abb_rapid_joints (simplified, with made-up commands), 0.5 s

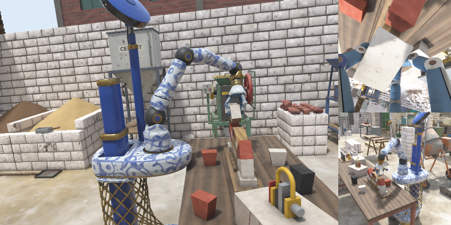R joints -23 26 8 86 -25 82 36, 491 133 252, 0 -42 -91, 100 2 -1, 37, tips 0 -51 148, 11 9 141, -11 9 140. Torso joints 481. Base. Camera 315 -1155 524, -15 97 -19, 99 14 -8
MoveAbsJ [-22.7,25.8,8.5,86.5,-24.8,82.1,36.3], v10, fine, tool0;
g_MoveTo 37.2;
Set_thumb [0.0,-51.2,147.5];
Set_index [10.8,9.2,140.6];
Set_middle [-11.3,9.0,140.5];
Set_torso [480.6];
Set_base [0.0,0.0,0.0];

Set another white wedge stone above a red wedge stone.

MoveAbsJ [-22.9,27.2,8.0,89.4,-25.4,78.8,38.0], v60, fine, tool0;
g_MoveTo 22.7;
Set_thumb [0.0,-21.8,141.9];
Set_index [1.2,-9.6,129.2];
Set_middle [-1.2,-9.7,129.0];
Set_base [0.1,0.2,0.0];
